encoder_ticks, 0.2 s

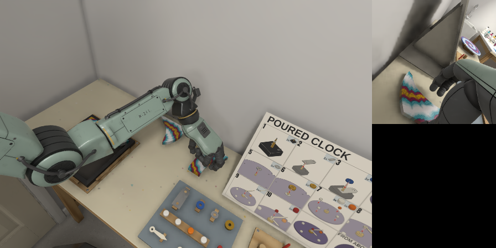R joints 27 25 74 -37 -91 77, 554 -371 49, 0 -2 -100, -28 -96 1, 65, tips 20 14 149, 31 98 150, 8 98 150, -13 49 80. Torso joints 759. Base. Camera 101 -402 666, 67 16 -73, 35 -93 12
2350,2330,2893,1626,1015,2920,65,20,14,149,31,98,150,8,98,150,-13,49,80,759,0,0,2048

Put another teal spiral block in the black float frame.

2349,2338,2845,1626,1049,2941,65,20,14,149,31,98,150,8,98,150,-13,49,80,759,0,0,2048
